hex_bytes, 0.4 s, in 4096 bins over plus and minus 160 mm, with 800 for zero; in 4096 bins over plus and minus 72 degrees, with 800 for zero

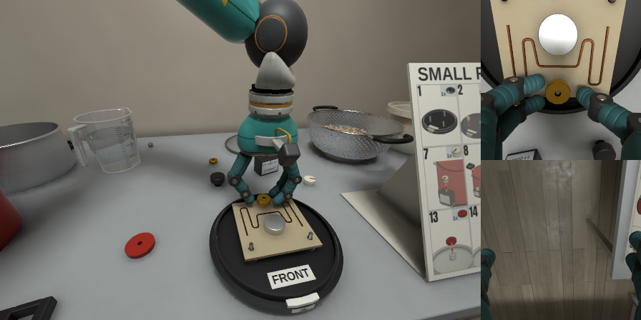R 498 -27 -41, 0 100 0, -16 0 99, 126, tips 0 -75 146, 12 74 147, -12 74 147. L 40 214 259, -1 100 -1, -99 -1 -16, 30, tips 0 24 145, 12 -23 146, -12 -23 146. Base. Head 36 29. Camera 272, 0 48 88, 100 0 0

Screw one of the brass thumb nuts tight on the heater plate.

80080080080080080000080080080080080080080080080080E7E67EE8027FD25CC1C800800800800800800800800800800800800800800
